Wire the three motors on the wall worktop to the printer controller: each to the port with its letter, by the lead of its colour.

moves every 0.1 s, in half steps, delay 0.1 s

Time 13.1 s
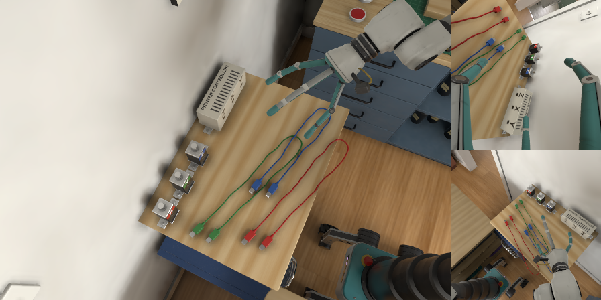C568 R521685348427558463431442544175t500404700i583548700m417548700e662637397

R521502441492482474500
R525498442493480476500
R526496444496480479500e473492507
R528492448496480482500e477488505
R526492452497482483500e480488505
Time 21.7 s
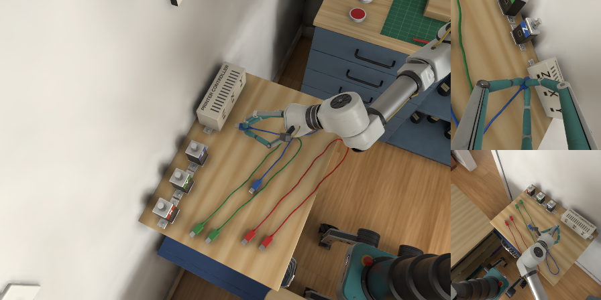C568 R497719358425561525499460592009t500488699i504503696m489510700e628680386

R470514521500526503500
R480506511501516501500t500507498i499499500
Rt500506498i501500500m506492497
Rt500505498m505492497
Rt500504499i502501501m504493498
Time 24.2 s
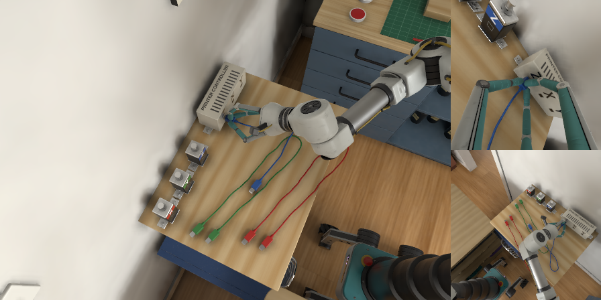C568 R487721364432563536515464592007t500488699i503501695m488509699e616685381

Rt500515495i495497499m518486492
hold
Ri494496498m519485491
Rt500512496i496497499m514489494
R496500501t500504499i499499500m505496499
R499498499t500499500i501500500m499500500
R500498497t500499500i502501500m499500500
R504498496t500498500m499500500
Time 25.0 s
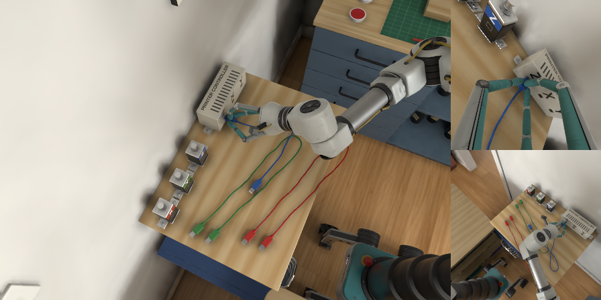C568 R487721364432563536515464592009t500486699i503501696m487510700e616685381

R511498492506496506500t500498500i503502501m498501500
R517500489510494510500t500495500i507504501m496502500
R526504486514490517500i510506502m496501499
R528506486515488519500i509506502m498499499
R524504488511492514500t500499500i506504502m499498500
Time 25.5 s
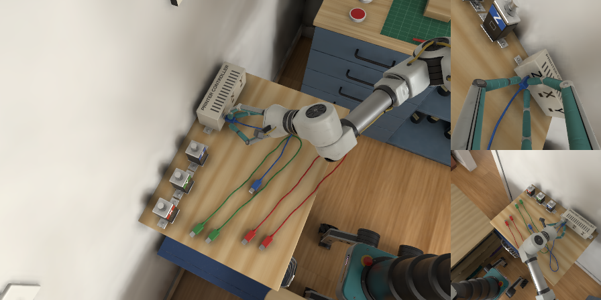C568 R489721363426557537515460590023t500481699i513507697m483512699e622687381

hold
hold
hold
hold
R499500499t500501500i499499500m502499500
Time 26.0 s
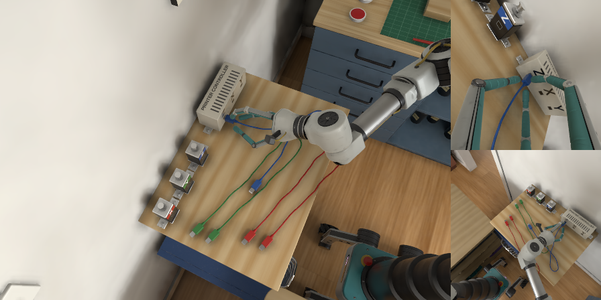C568 R492721362423552537514457589027t500480699i517509699m482510699e625688381

R499502501i498499500m503498499
Rt500506498i492495497m509495497
R500500500t500503500i497499500m503498500
Rt500502501i498499501m502499501
Rt500501502
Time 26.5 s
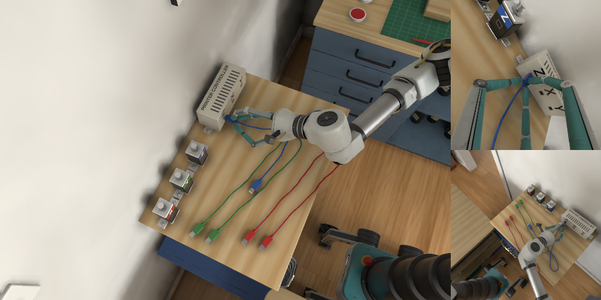C568 R491722363423552537514457589016t500484699i512507699m488507699e625688381

Rt500502499i498499499m503498499
Rt500508497i490494496m511494496
Rt500503500i498499500m502499500
Rt500506499i494497498m506497498
Rt500511496i489494496m511493495
Rm512492495
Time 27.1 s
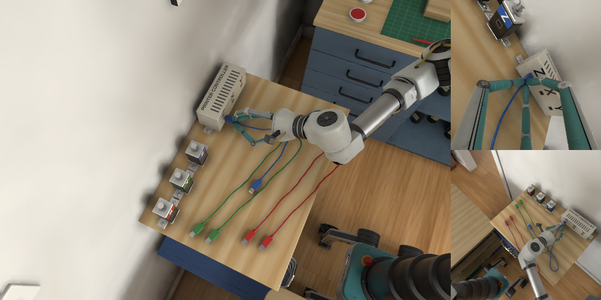C568 R491722363423552537514457589002t500491698i505503697m494505697e625688381

Rt500510497i489494496m513492495
R499498499i489493495m514492494
R494498500t500510497i488493495
R491496503t500496502i503502502m499501501
R489494505t500501500i497498500m505497499
R486494508t500507498i491494497m512494496
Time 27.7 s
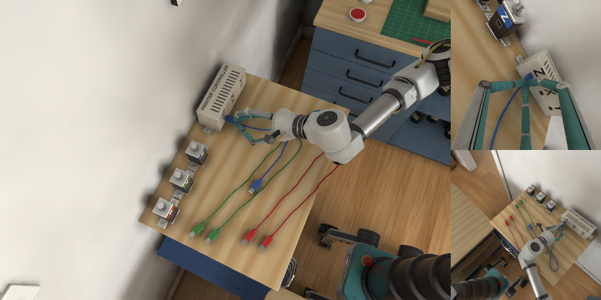C568 R491722363423552537514457589001t500492698i504503697m493503698e624688381

R484494510t500508497i491495496m512495496e496488507
R481494512t500504499i497499499m507498499
R480494517501500501500
R480494517
R486496514
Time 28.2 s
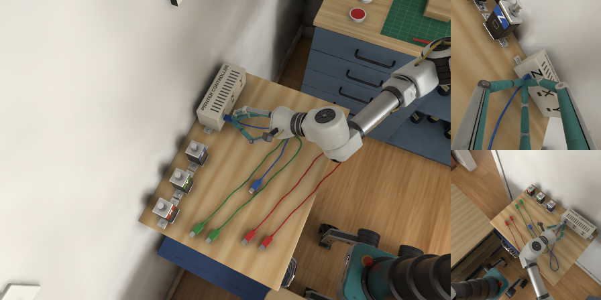C568 R490721364423552537514457589001t500490698i503501697m492501697e623686382

Ri498499499m507500499
hold
Ri497499499m508500499
hold
Rm507500499
R490498507t500502499i501502500m503502500
R494498503t500495500i509506501m496507501
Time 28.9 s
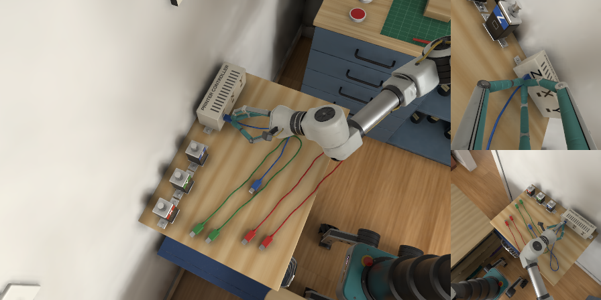C568 R490721364423552536513458590002t500489698i503501697m492500697e624686382

R503498497t500491501i514509502m491510502
R511498492501498501500t500491501i512507502m490511503
R519488485501490499500t500493501
R523476481501480499500t500498501
R519470479503468494500
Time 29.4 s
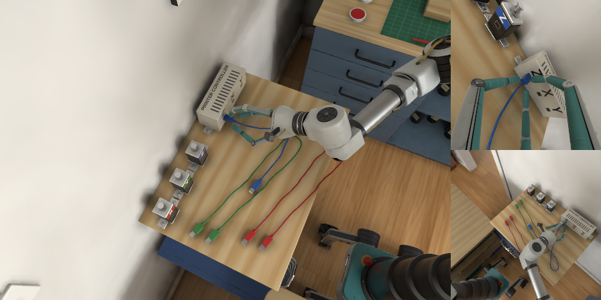C568 R491719363421552533509457590029t500478700i517510699m482510699e626685383

R513472476502460493500t500501500m501500500
R509474472502456490500e532434541
R509480469502456490500e529434539
R510484465502456490500
R512488463500456492500
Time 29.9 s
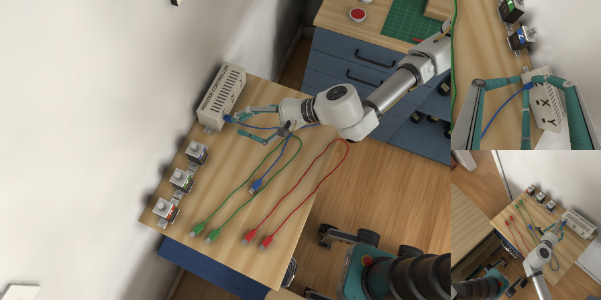C568 R494715356418557509479456587027t500479700i517510699m483510699e633672391

R513490459500454492500
R515490461502456493500
R518492458503456492500
R519494454503456492500
R523498452502454490500
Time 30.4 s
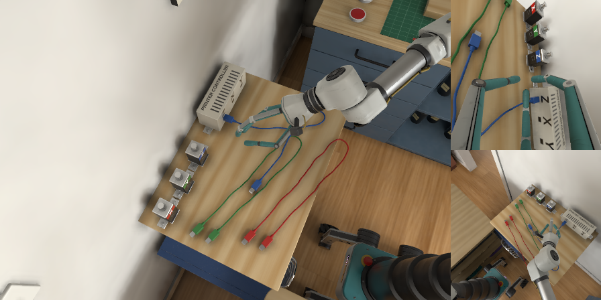C568 R497714346423562484450457575027t500479700i517510699m483510699e635662395

R526500449502454490500
R529500449502456490500
R529502447502456490500e487450513
R530506445502456490500e479452510
R530508445502456490500
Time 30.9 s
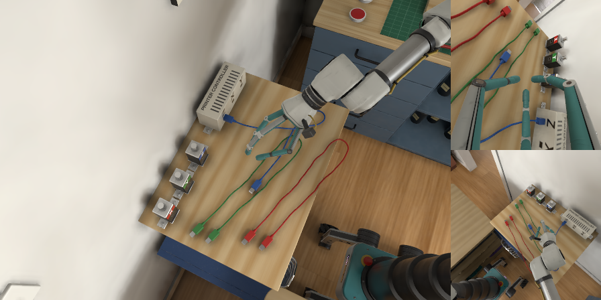C568 R504715334437567461425460553027t500479700i517510699m483510699e632652398

R528512448503458492500
R523514452502460493500
R516516462502468493500
R507514473500474494500
R503510483
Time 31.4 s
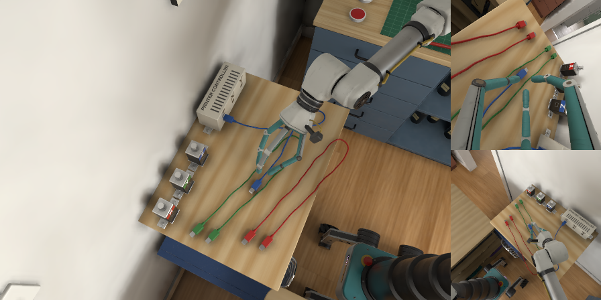C568 R509719324453570447412464531027t500479700i517510699m483510699e626648398

hold
R501500496501498499500
R501498496
hold
R500498494
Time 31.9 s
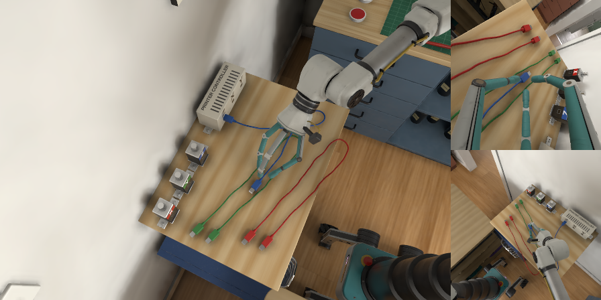C568 R509720323455571445411465528027t500479700i517510699m483510699e624648398

R495500489
R488502479
R482512473
R481522471
R485530479
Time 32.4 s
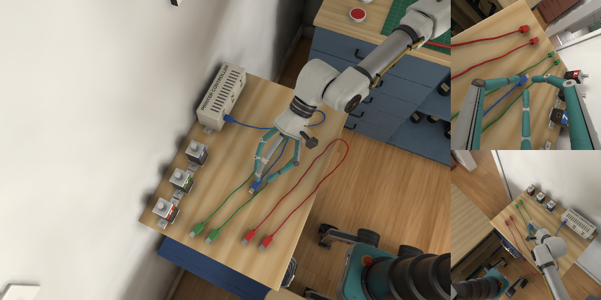C568 R506722320455571445411465528027t500479700i517510699m483510699e620651397

R490532484
R497528491
R500522494
hold
hold
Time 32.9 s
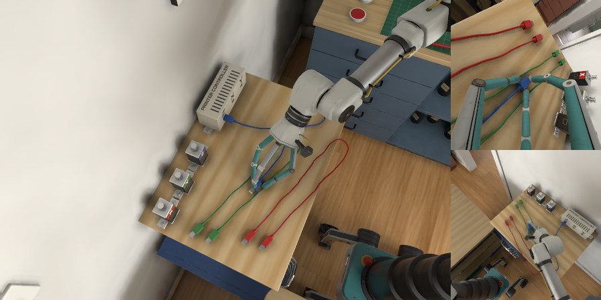C568 R505727318455571445411465528027t500480699i517510699m483510699e618654396

hold
Rt500505500i496498500m504497500
hold
Rt500505500i496498500m504497500
Rt500501500i499499500m501499500
Rt500508497i491494496m510494496
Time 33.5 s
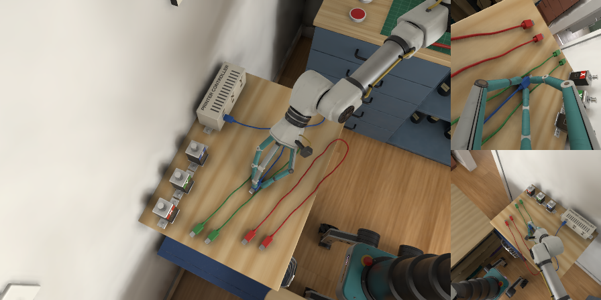C568 R505728318455571445411465528018t500484700i513508699m486508700e618654395

Rt500515495i482489493m519488492
Rt500519493i478488490m524485489
Ri484491493
hold
hold
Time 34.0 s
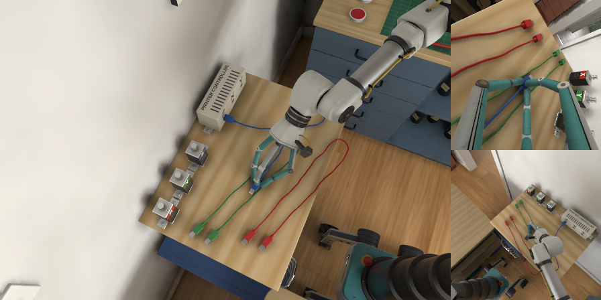C568 R505728318455571445411465528007t500488698i503502695m489510699e618654396

R500486497500506500500i487492494
R496474499501514501500
R487462504500524503500t500514495i491494496m518486491e515494504
R477456505499532504500t500511496i495497498m515487493
R467460509499540504500
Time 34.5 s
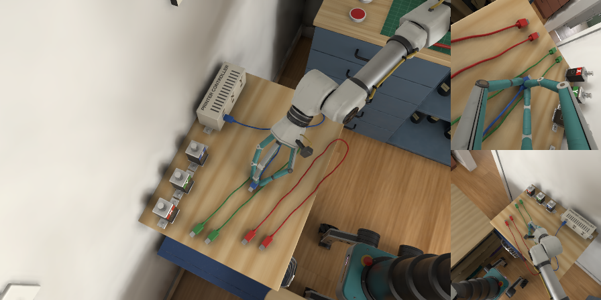C568 R503724319450570450414464536006t500488698i502501695m490510699e620653396

R463466511500544506500
R462476512500546506500m514487493
R460482511498546507500
R462486509498546507500
R465490509498546507500
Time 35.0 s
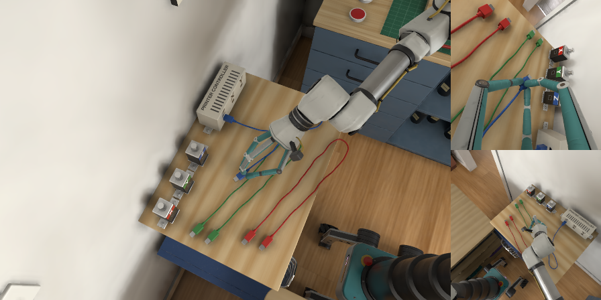C568 R494718323434568468431462561007t500488698i502502695m490510699e619663393

R469492508498548507500
R470496507498548507500e476556470
R473500504500548508500e472556466
R475502502500546508500
R479504501500546506500
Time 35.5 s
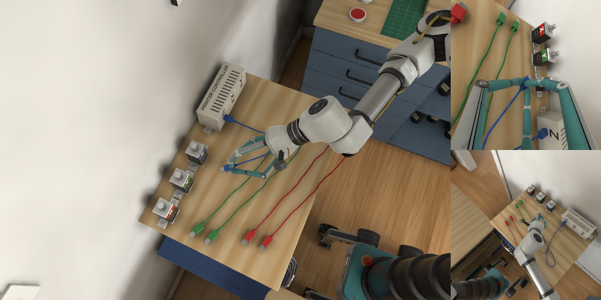C568 R487717327424565493458460581007t500488698i502501695m490510699e613675386

R483506500500546506500m514486493
R484508498500548506500
R484512498500548506500
R483512497500544506500e454546444
R480514500500540506500i495498498e455536448
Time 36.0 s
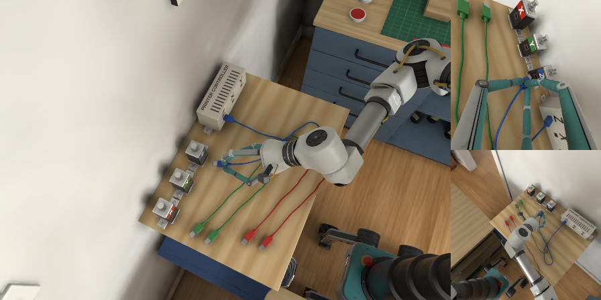C568 R482719329424562519490460591007t500487698i502501695m489510699e603687374

R480516503500534506500m514485493e462528456
R482514504500526503500
R489508503501516501500i495498499
R494502500501508501500
hold
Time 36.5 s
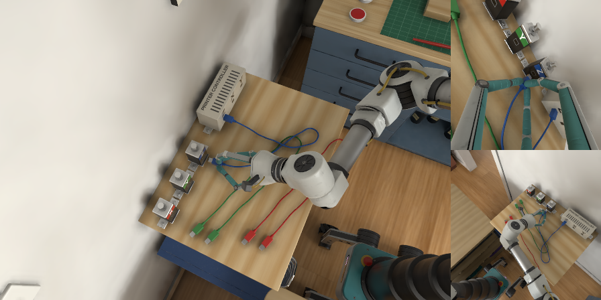C568 R479722331427560534510460591007t500487698i502502695m489509699e597691367

hold
hold
R500498497500502503500
R499498496500506506500
R496500496498512507500
R496500496500514508500
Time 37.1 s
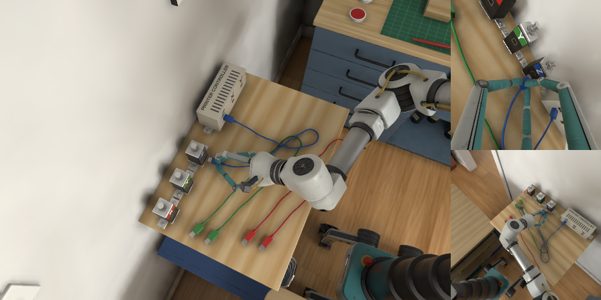C568 R478722331427558536513460591007t500487698i502502695m489509699e597693365

R494500497500512508500
R492500500
R489498503
R487496504500502500500
R487496504
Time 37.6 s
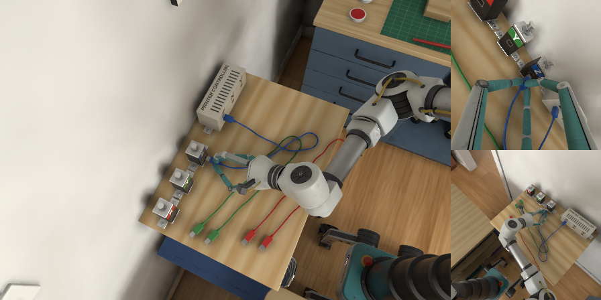C568 R476722332427555540520461590007t500487698i502502695m489509699e595694362

R489496503
R490498504
R490498504
R491498506t500513496i494497498m515484493
R489498505t500515495i492496496m517483491e496490507
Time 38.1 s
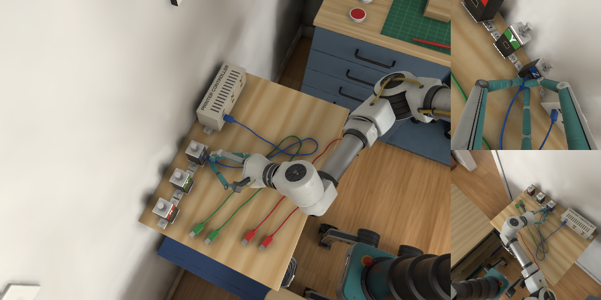C568 R474722333428556541521461590007t500487698i502501695m489509699e594694362

R489498508t500517494i490495496m520482490
R487498510t500518493i489494495m522482489
R489496508i490495496
hold
R490498507
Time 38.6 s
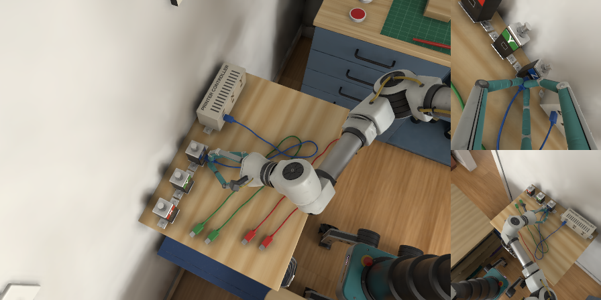C568 R473722334428556540520461590006t500488698i501501694m488508699e593693363

hold
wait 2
R494498503t500509497i496497498m511491495
R499498499t500500501i500500501m500500501
R500498497t500499500i501501500m499500500
R503498494t500499500i502501501m499500500
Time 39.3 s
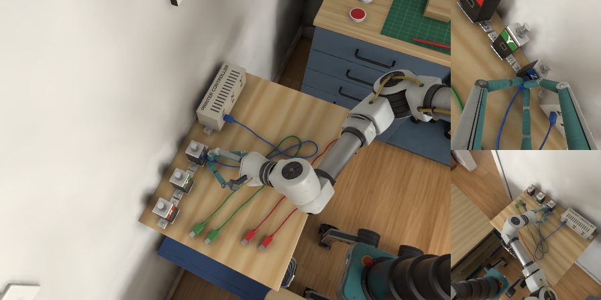C568 R473722334428556541521461590008t500486699i501501694m487510700e593693362

R509498494503496503500t500498499i503502500m499500499
R516498490506490503500t500498499i503502500m498501499
R524500490507486504500t500497500i503502500m497501500
R527502488508486506500i505503501
R521504490507490504500t500498501i509505503
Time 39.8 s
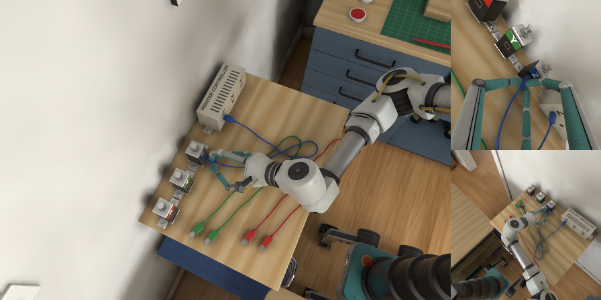C568 R476722333424553538516459590016t500482698i506504695m484511699e597693365

R511502492504494501500t500498501i509505504m499499500
Ri508504503
Rt500499501
Ri503501501
Rt500502500i499499501m502499500
R500498500t500503499i498499500m504498499
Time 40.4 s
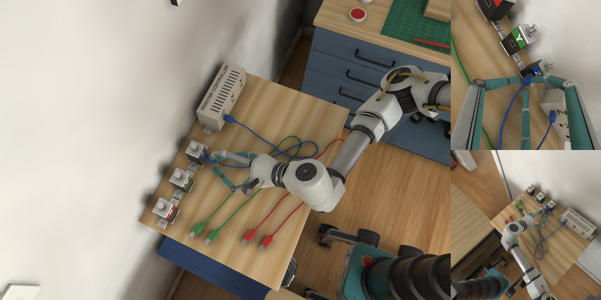C568 R477722332423552537514457589026t500481699i517510699m483510699e599694366

Rt500507498i491495497m509495497
Rt500504500i497498500m503498500
Rt500502501i499499501m501499501
R500498497t500501500i499499500m501499500
Rt500508497i489494496m510494496
Rt500501500i499499500m501500500
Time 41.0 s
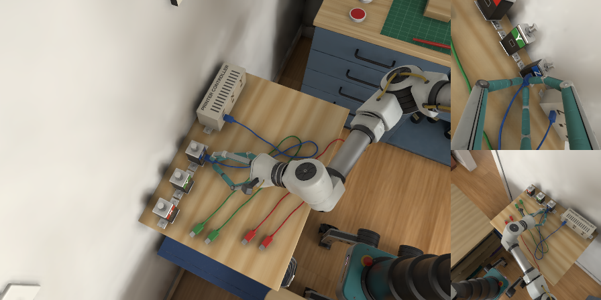C568 R477723332423552537514457589011t500487698i510506698m490506698e599694366

Rt500503499i496498499m504498499
Rt500508498i491495497m510494497
Rt500511497i487493495m513492495
R497498500
R493498504t500510497i488493495m513492494
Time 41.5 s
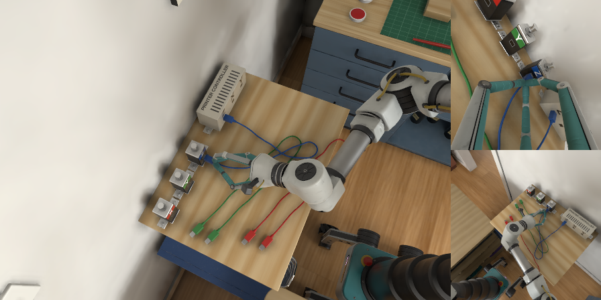C568 R477723332423552537514457589000t500493697i504502697m494503697e599694366

R490496507t500509497i489494496m513492495e497490508
R487494510t500508497i491495496m512493495
R486494514t500507498i492496497m510495497
R483494517t500506498i494497497m509496497
R480496520i495497498
